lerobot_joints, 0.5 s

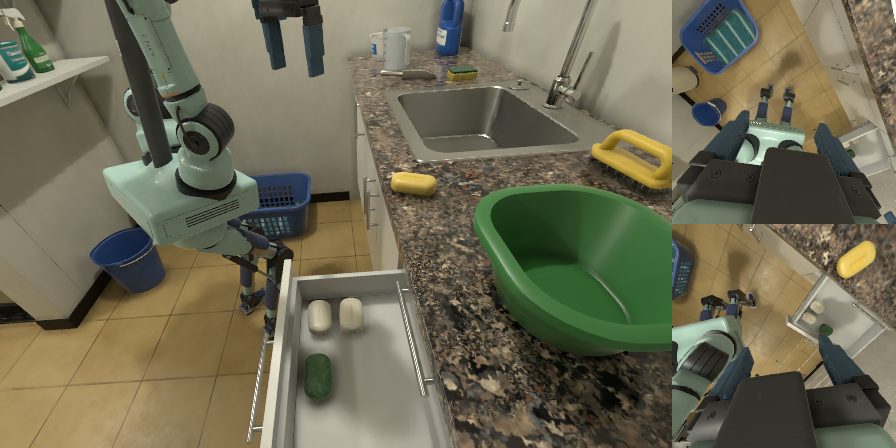R joints 53 -32 -8 96 -6 94 -62, 24 -436 1140, 0 0 -100, -3 -100 0, 94. L joints -57 24 -12 55 -16 108 39, 297 -20 1176, 0 0 -100, 0 -100 0, 94. Torso joints 268. Camera -360 -902 1264, 53 56 -64, 68 -73 -7
{"right_j1.pos": 52.7, "right_j2.pos": -32.1, "right_j3.pos": -8.0, "right_j4.pos": 95.8, "right_j5.pos": -6.1, "right_j6.pos": 93.9, "right_j7.pos": -62.0, "right_grip.pos": 100, "left_j1.pos": -56.6, "left_j2.pos": 24.2, "left_j3.pos": -12.5, "left_j4.pos": 55.3, "left_j5.pos": -16.2, "left_j6.pos": 108.0, "left_j7.pos": 39.2, "left_grip.pos": 100, "t1.pos": 267.7}

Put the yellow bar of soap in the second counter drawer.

{"right_j1.pos": 58.7, "right_j2.pos": -21.2, "right_j3.pos": -8.8, "right_j4.pos": 97.5, "right_j5.pos": 0.3, "right_j6.pos": 75.1, "right_j7.pos": -39.6, "right_grip.pos": 100, "left_j1.pos": -56.6, "left_j2.pos": 24.3, "left_j3.pos": -12.5, "left_j4.pos": 55.3, "left_j5.pos": -16.2, "left_j6.pos": 108.1, "left_j7.pos": 39.2, "left_grip.pos": 100, "t1.pos": 267.7}
